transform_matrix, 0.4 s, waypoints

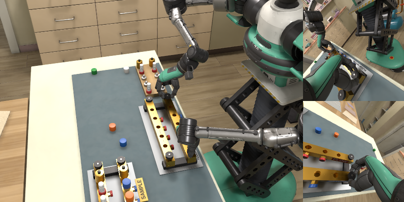R 403 -122 74, 0 0 -100, 85 -52 0, 20, tips 13 29 124, 24 63 125, 6 63 125, -10 43 56, -22 42 51. L 436 176 73, 0 -2 -100, 52 86 -1, 20, tips 15 -28 124, 24 -63 125, 7 -63 125, -10 -43 56, -22 -41 51. Base. Camera 822 857 945, -26 -72 -65, -94 34 0
right matrix: 0.520 0.854 -0.002 0.403 0.854 -0.520 0.004 -0.122 0.002 -0.004 -1.000 0.074; gripper: 0.020; thumb: 0.013 0.029 0.124; index: 0.024 0.063 0.125; middle: 0.006 0.063 0.125; ring: -0.010 0.043 0.056; little: -0.022 0.042 0.051
left matrix: -0.857 0.515 -0.002 0.436 0.515 0.857 -0.015 0.176 -0.007 -0.014 -1.000 0.073; gripper: 0.020; thumb: 0.015 -0.028 0.124; index: 0.024 -0.063 0.125; middle: 0.007 -0.063 0.125; ring: -0.010 -0.043 0.056; little: -0.022 -0.041 0.051
base: 0.000 0.000 0.000

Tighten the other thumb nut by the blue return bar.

right matrix: 0.899 0.438 -0.001 0.404 0.438 -0.899 -0.004 -0.121 -0.003 0.003 -1.000 0.073; gripper: 0.022; thumb: 0.014 0.027 0.124; index: 0.024 0.064 0.125; middle: 0.006 0.065 0.125; ring: -0.010 0.042 0.056
left matrix: -0.448 0.894 -0.001 0.437 0.894 0.448 -0.010 0.175 -0.008 -0.005 -1.000 0.073; gripper: 0.022; thumb: 0.015 -0.027 0.124; index: 0.024 -0.064 0.125; middle: 0.007 -0.065 0.125; little: -0.021 -0.041 0.051
